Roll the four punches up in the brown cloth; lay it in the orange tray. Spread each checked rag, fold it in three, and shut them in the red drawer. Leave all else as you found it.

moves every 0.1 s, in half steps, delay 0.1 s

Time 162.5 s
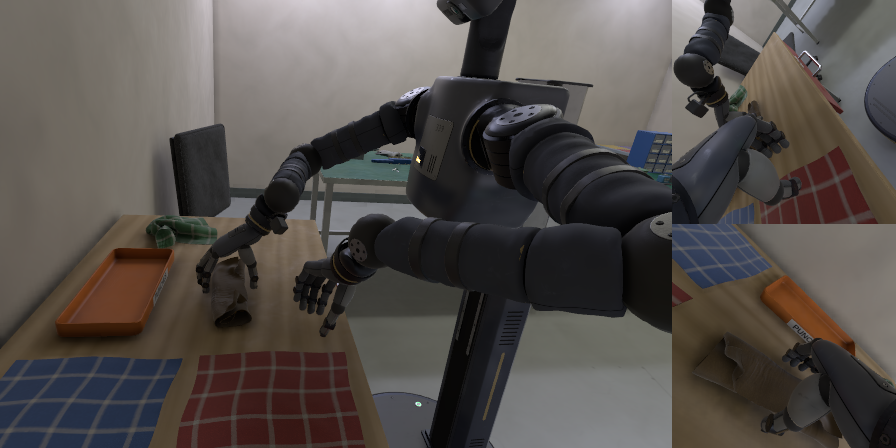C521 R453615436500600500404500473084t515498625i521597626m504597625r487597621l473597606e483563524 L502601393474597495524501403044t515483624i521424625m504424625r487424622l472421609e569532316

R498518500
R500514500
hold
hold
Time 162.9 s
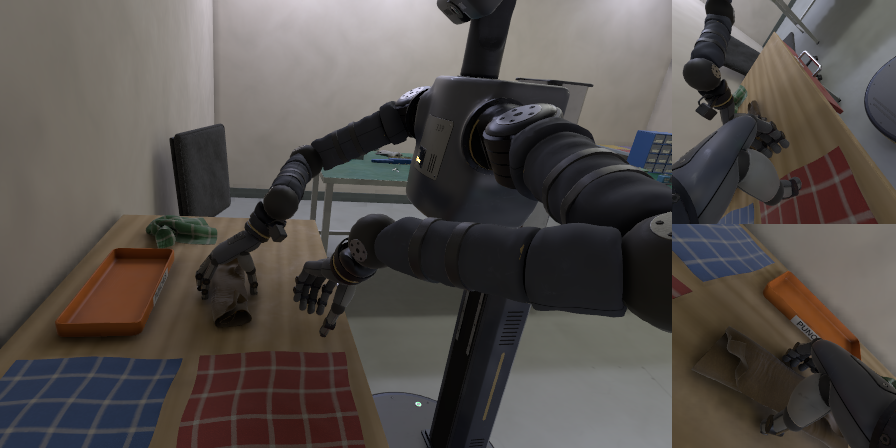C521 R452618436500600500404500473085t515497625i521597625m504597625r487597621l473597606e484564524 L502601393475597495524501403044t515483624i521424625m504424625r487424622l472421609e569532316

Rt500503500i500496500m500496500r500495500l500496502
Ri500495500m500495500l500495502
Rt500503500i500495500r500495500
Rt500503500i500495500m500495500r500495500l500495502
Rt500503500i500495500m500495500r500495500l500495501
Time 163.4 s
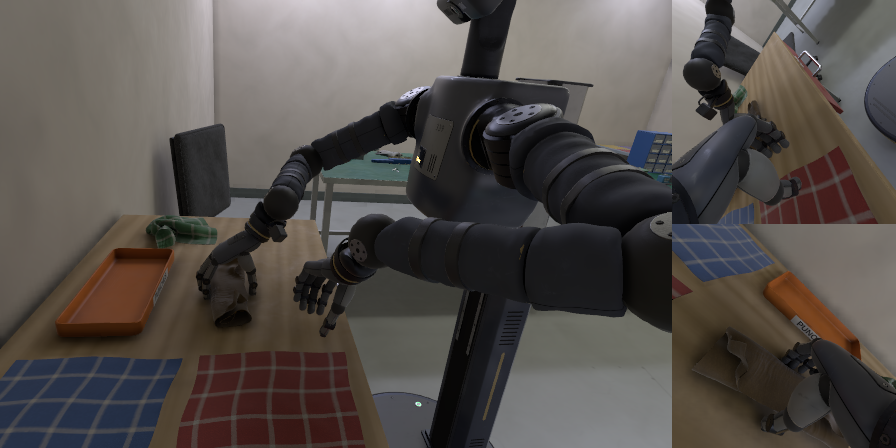C521 R453618436500600500404500473078t515500625i521593625m504593625r487593621l473591609e484564524 L502601393474597495524501403044t515483624i521424625m504424625r487424622l472421609e569532316

Rt500503500i500495500m500495500r500495500
Rt500503500i500495500m500495500r500495500l500497500
Rt500503500i500495500m500495500r500495500l499497499
Rt500503500i500495500m500495500r500495500l500497500
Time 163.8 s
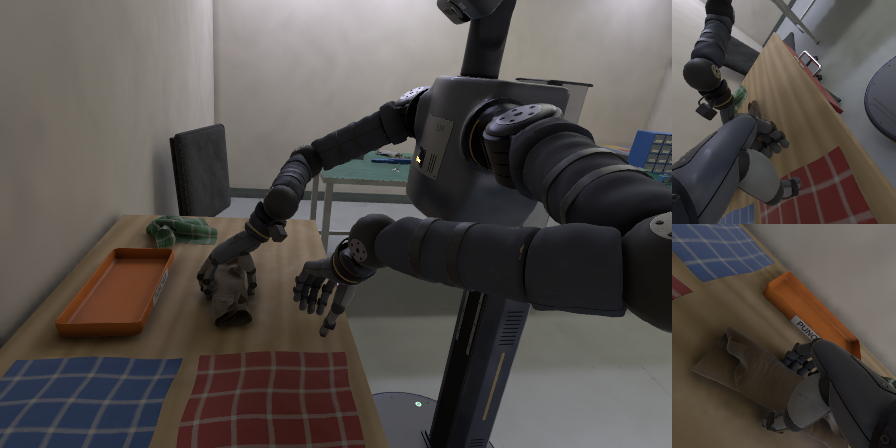C521 R453618436500600500404500473069t515504625i521587625m504588625r487587621l473586610e484564524 L502601393474597495524501403044t515483624i521424625m504424625r487424622l472421609e569532316

Rt500503500i500495500m500495500r500495500l500496500
Rt500503500i500495500m500495500r500495500l500495500
Rt500503500i500495500m500495500r500495500l500496500
Rt500503500i500495500m500495500r500495500l500496500
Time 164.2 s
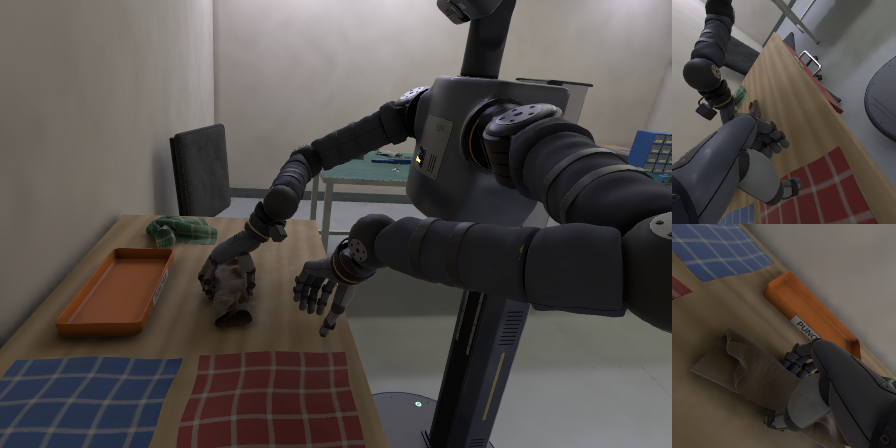C521 R452618436500600500404500473062t515506625i521584625m504583625r487582622l473582609e484564524 L502601393474597495524501403044t515483624i521424625m504424625r487424622l472421609e569532316

Rt500503500i500495500m500495500r500495500l500496500
Rt500504500i500495500m500495500r500495500l500496500
Ri500495500m500494500r500495500l500496500
Ri500495500r500495500l500496500
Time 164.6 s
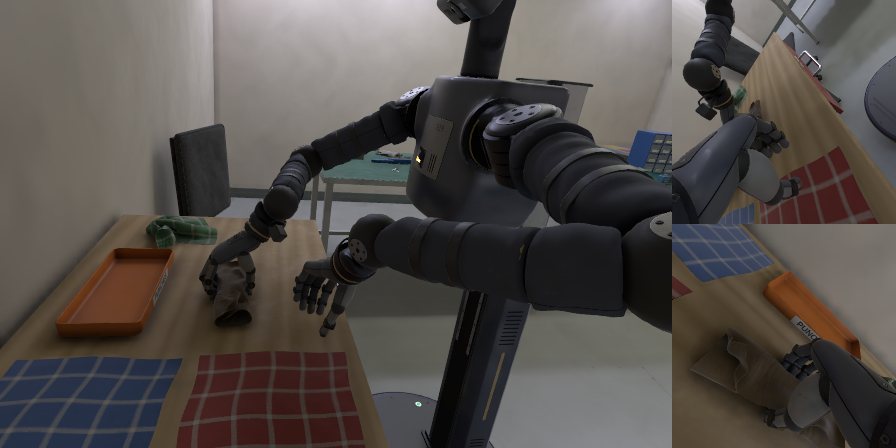C521 R452618436500600500404500473057t515508625i521580625m504578626r487577622l473576609e484564524 L502601393474597495524501403044t515483624i521424625m504424625r487424622l472421609e569532316

Rt500499500i500495500m500494500r500494500l500496500
Ri500494500m500493499r500494500l500495500
Rm500493499r500494499l500495500
Rt499501500i500494500m500493499r500494499l500495500
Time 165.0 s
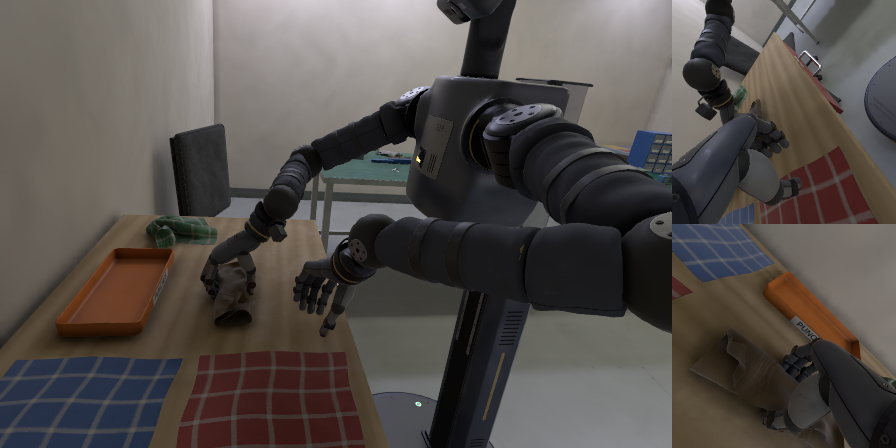C521 R452618436500600500404500473056t516504625i521576626m504574626r487573622l472570609e484564524 L502601393474597495524501403044t515483624i521424625m504424625r487424622l472421609e569532316

Rt499501500i500493500r501494499l500495500
Rm500494500l500494500
Rt499502500i500492499m500494499r500495500l500494500
Ri500492499m500493499r500495500l500494500
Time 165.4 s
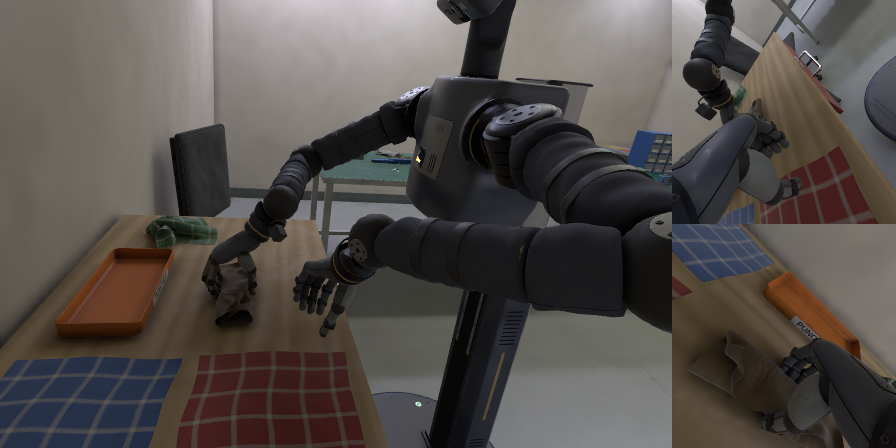C521 R452618436500600500404500473056t515500624i521572626m504570626r488568622l472564609e484564524 L502601393474597495524501403044t515483624i521424625m504424625r487424622l472421609e569532316

Rt500503500i500492499m500493499r500495500l500494500
Ri499497499r500494499l500494500
Rt500508501i499495499m501497499l500505500
Rt499518501i499491498m501495498
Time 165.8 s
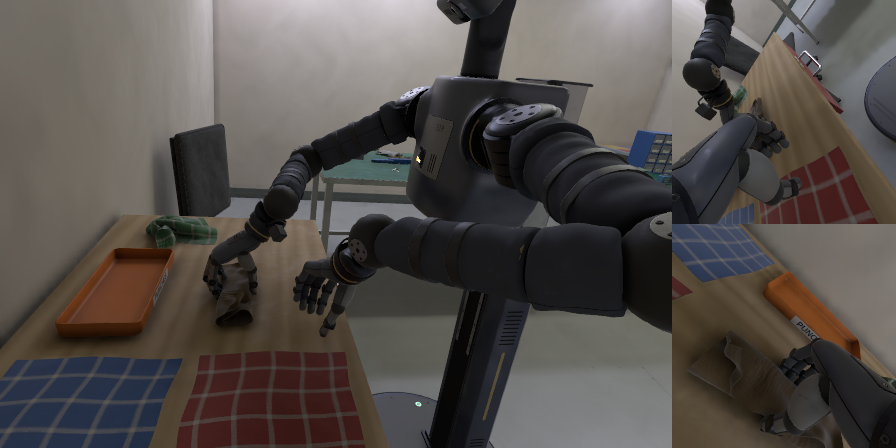C521 R452618436500600500404500473055t516499624i522569626m503567626r487565622l472556610e484564524 L502601393474597495524501403044t515483624i521424625m504424625r487424622l472421609e569532316

Rt500527499i500486496m501493497
Rt500530499i500485496m500492497
hold
Rr501495498
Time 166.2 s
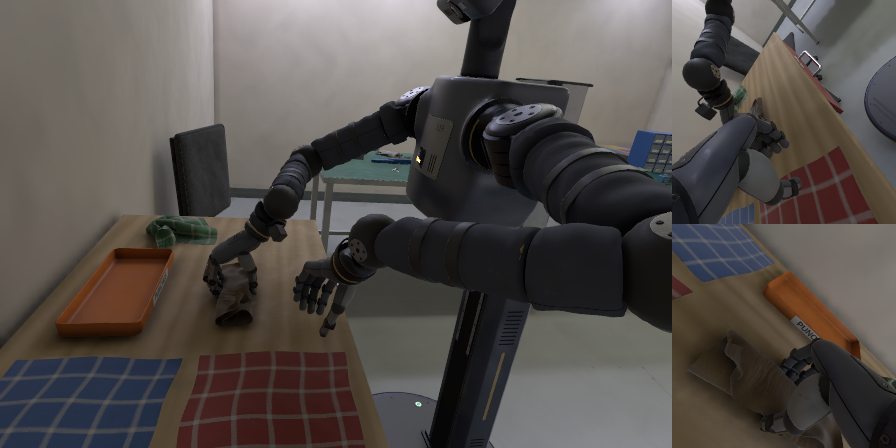C521 R453618436500600500404500473053t516500624i521568626m504567626r487565622l472563610e484564524 L502601393474597495524501403044t515483624i521424625m504424625r487424622l472421609e569532316

Rt501525496i499484496m500491498r501497499l501494500
hold
Rt501525496m500490498l500494500
Rt501527496i499483495m501490497l500496500
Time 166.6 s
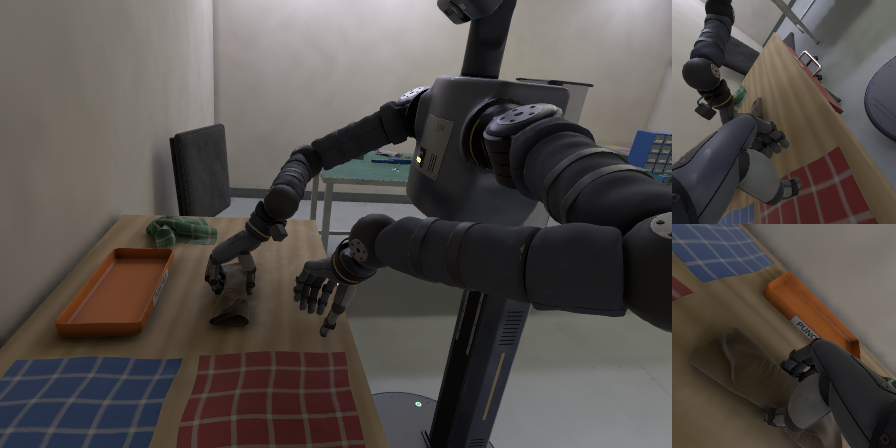C521 R453618436500600500404500473039t516509624i521564626m504562625r488561621l472559610e484564524 L502601393474597495524501403044t515483624i521424625m504424625r487424622l472421609e569532316

R500504502i499482495m501489497
Rt501528496l500498500
Rl500498499
Rt501529496i499481494m500488496l500498499
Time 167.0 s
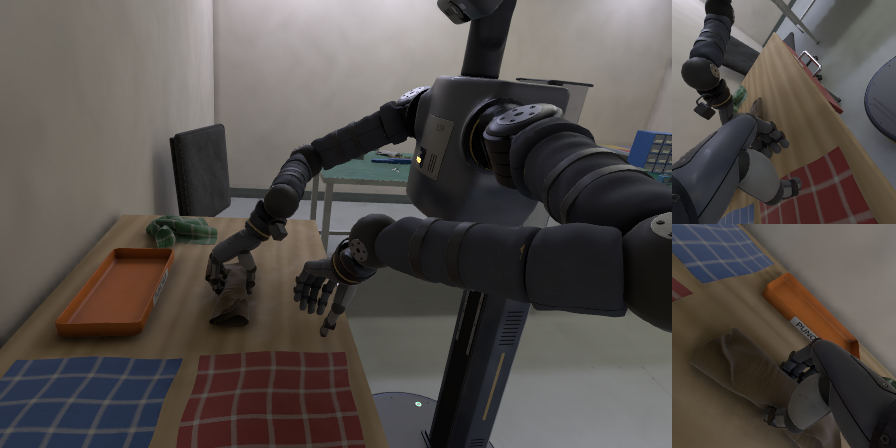C521 R453617436500600500404500473039t516509624i521563626m504562626r488560621l472555610e484564524 L502601393474597495524501403044t515483624i521424625m504424625r487424622l472421609e569532316

Rl500498500
Rm501487496r500499500
Rt501531495i498480493l500498500
hold
Rm500487495r500499500
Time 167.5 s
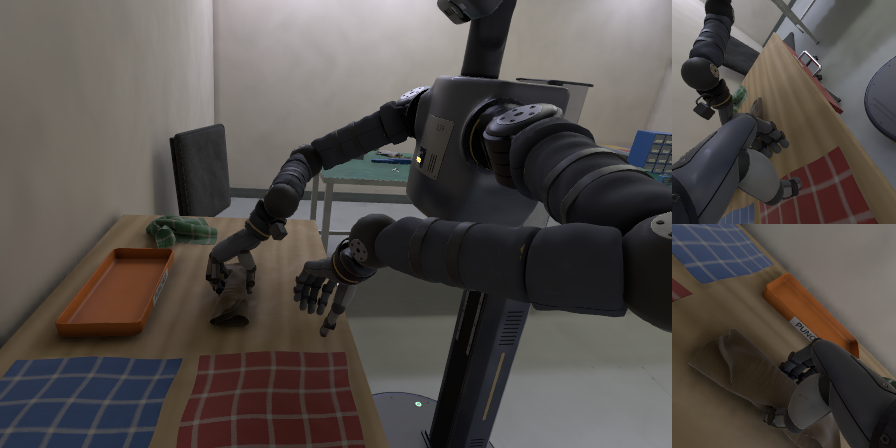C521 R452617436500600500404500473038t516508624i522562627m504561627r488560621l472552609e484564524 L502601393474597495524501403044t515483624i521424625m504424625r487424622l472421609e569532316

hold
Rm500487495l501499500
Rt502531495i499480494m501487495r500499500
hold
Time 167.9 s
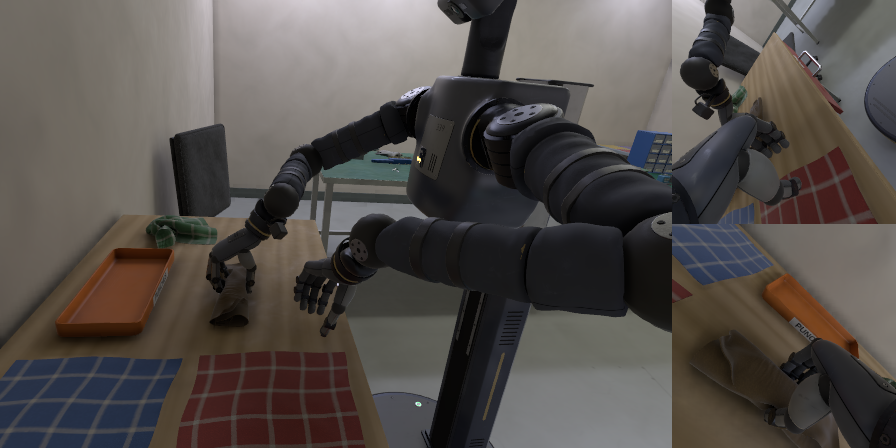C521 R453617436500600500404500473037t515509624i521561627m503560627r488559621l472551609e484564524 L502601393474597495524501403044t515483624i521424625m504424625r487424622l472421609e569532316

Rt502532495m501486495l500499500
Ri499479493r500499500l500499500
Rm501485494
Rt502533494i499478492l500499500
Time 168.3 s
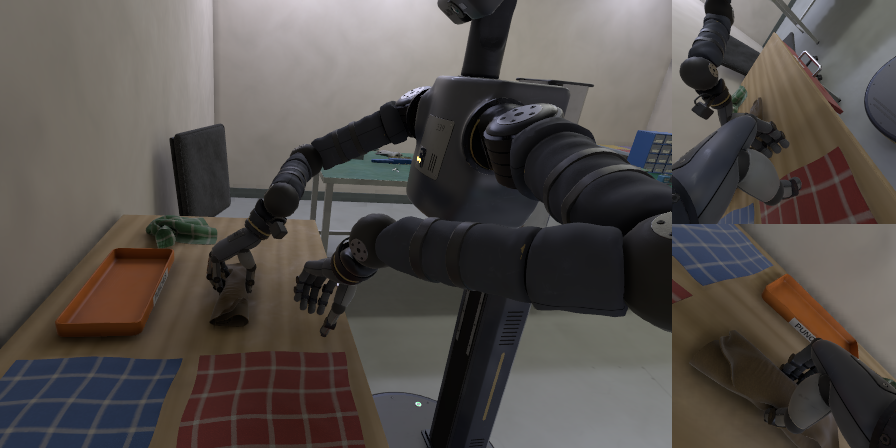C521 R452616436500600500404500473037t515509624i521561627m504560628r488558621l472550609e484564524 L502601393474597495524501403044t515483624i521424625m504424625r487424622l472421609e569532316

R502512502r500499500
R502508502
R502504502
R500502502t502532494i499480493m500487494r500499500
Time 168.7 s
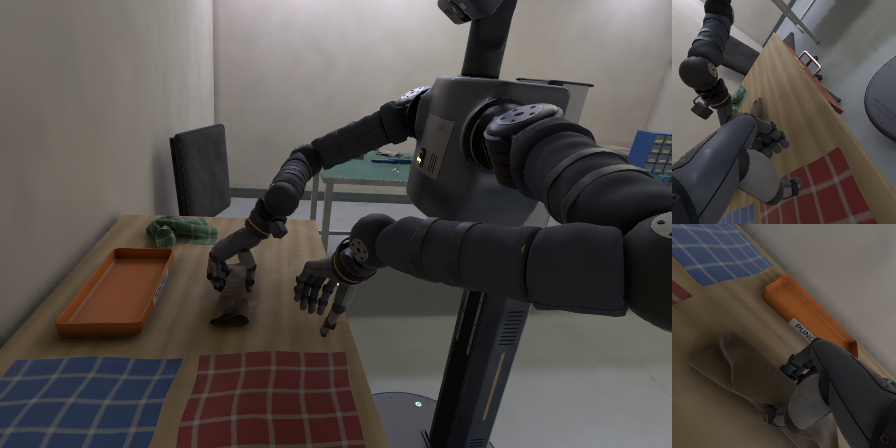C521 R453616436500600500404500473036t515509624i521560627m504559628r488557621l472549609e484563524 L502601393474597495524501403044t515483624i521424625m504424625r487424622l472421609e569532316

R498498502t501522496i500487496m500491497
R498496502t500516498i500490497m500493498
R498492502t499510499i501492498m500494499r500501500
R498490500t499511499i499491497m500493498
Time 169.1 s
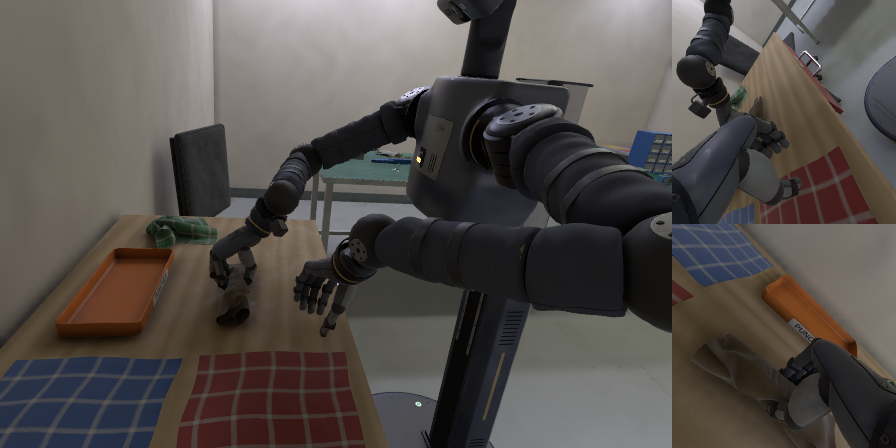C521 R453615436500600500404500473018t516519624i521552626m504551626r488556621l472549609e483563524 L502601393474597495524501403044t515483624i521424625m504424625r487424622l472421609e569532316

R498488500t500511498i499492497
R498486500t500513498m501495498
R498486500t500515498i499492497m501495498
R500490500t500516497i500491496
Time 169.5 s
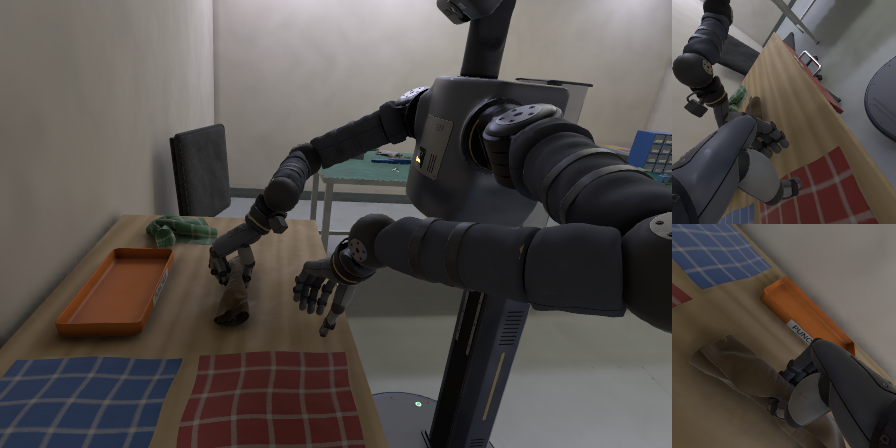C521 R453614436500600500404500473014t516520624i521549625m503549626r488557621l472549609e483563524 L502601393475597495524501403044t515483624i521424625m504424625r487424622l472421609e569532316

Rt500518497m501494497
Rt500519496i499490496
Rt501521496i498489496
Rt501522495m501493496
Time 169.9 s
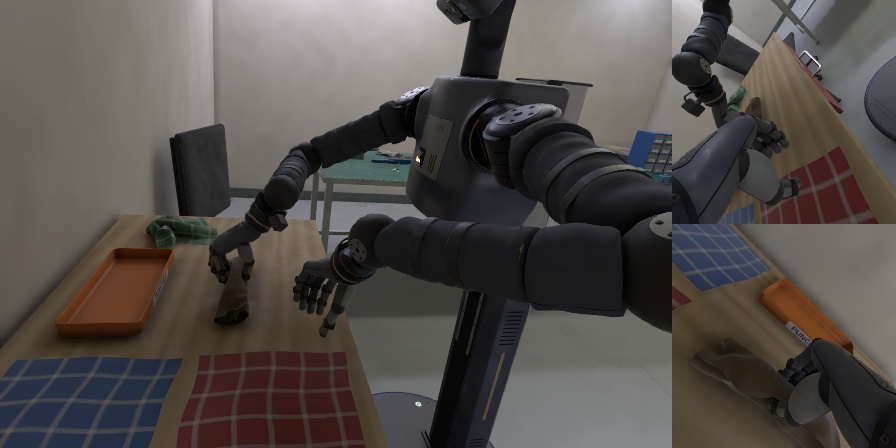C521 R453613436500600500404500473014t516520625i522549625m504549627r488557621l472549609e483562524 L502601393475597495524501403044t515483624i521424625m504424625r487424622l472421609e569532316

Rt501523495i498487495
Rt501525494m500492496
Rt501526493r500499500
Rt502528492i496487494m501491495
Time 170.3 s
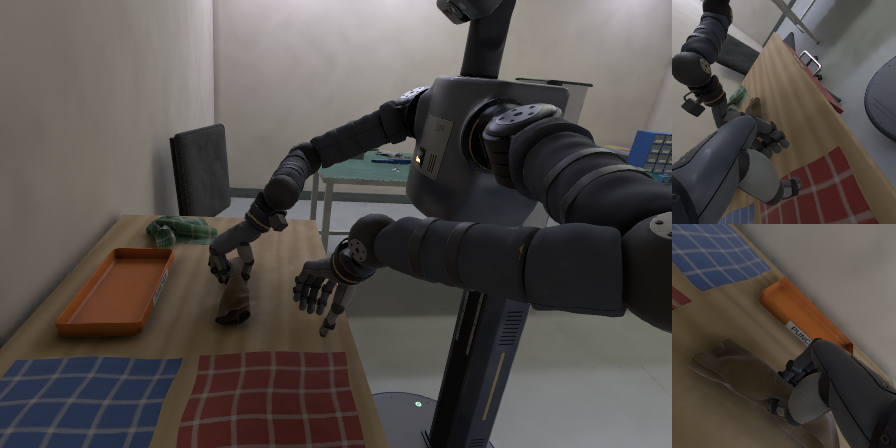C521 R453613436500600500404500473014t515521625i523548625m505550627r488557621l472549609e483562524 L502601393475597495524501403044t515483624i521424625m504424625r487424622l472421609e569532316

Rt502529492m502491495
Rt502530492r500499500
Ri493489495
R500494500t503531491m500490495
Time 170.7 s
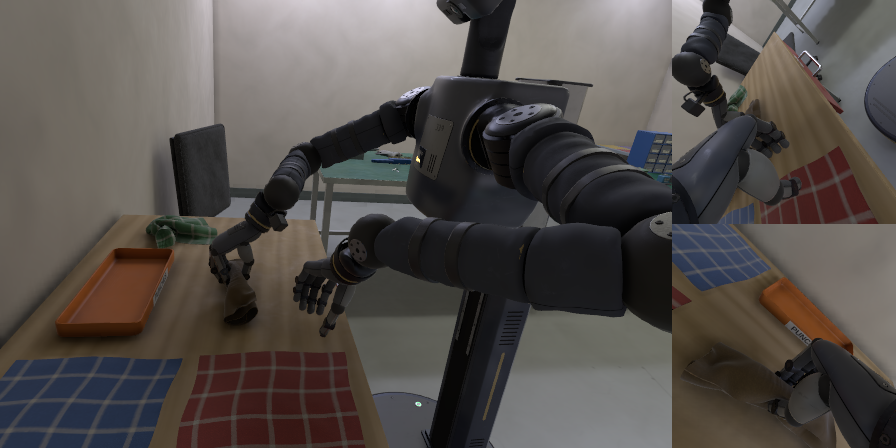C521 R453613436500600500404500473013t514520625i526547625m505550627r488556621l472549609e483562524 L502601393475597495524501403044t515483624i521424625m504424625r487424622l472421609e569532316

R498488500r500499500
R498482500500502500500i497485493
R498480500
R500480500r500499500
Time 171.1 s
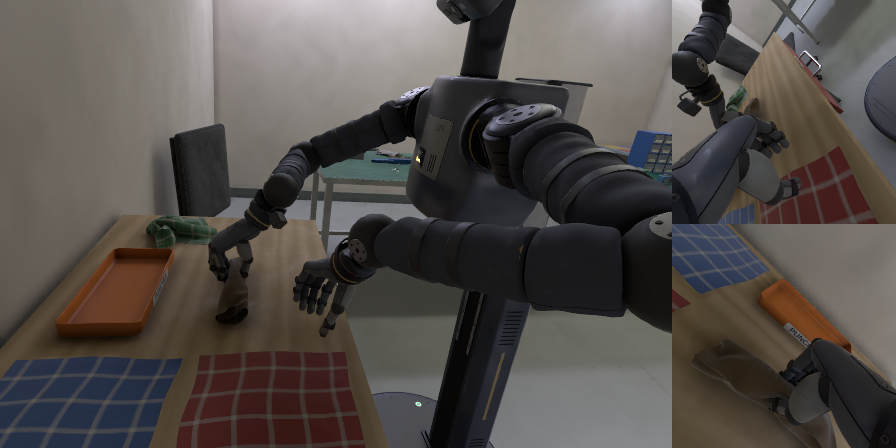C521 R452611436500600500403500474013t515522625i522550626m504551628r488555621l472549609e483562524 L502601393475597495524501403044t515483624i521424625m504424625r487424622l472421609e569532316

R500480502
R498482502500502500500i494486494
R498482500r500499500
R498482498i494487494e492486496
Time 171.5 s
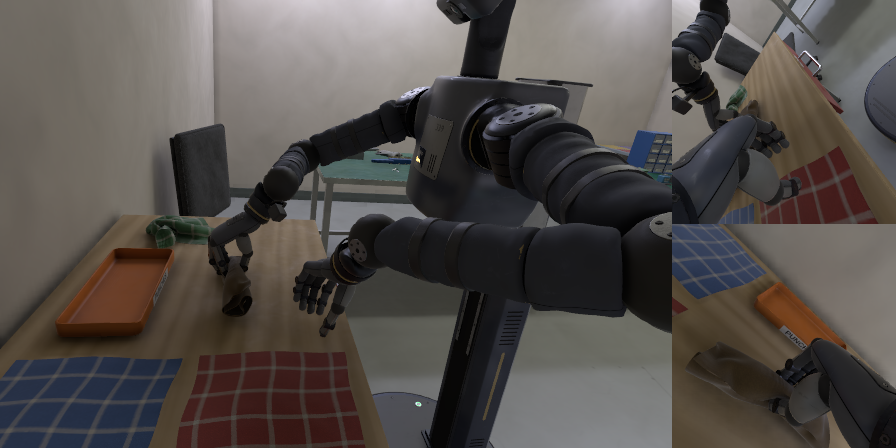C521 R452607436500600500403500475013t514522625i526549625m504551628r488554621l472549609e482560524 L502601393475597495524501403044t515483624i521424625m504424625r487424622l472421609e569532316

R498482500500502500500
R500486500r500499500
R500492500t505525493i494489495m501490494
Rt504519495i495491496m500492495
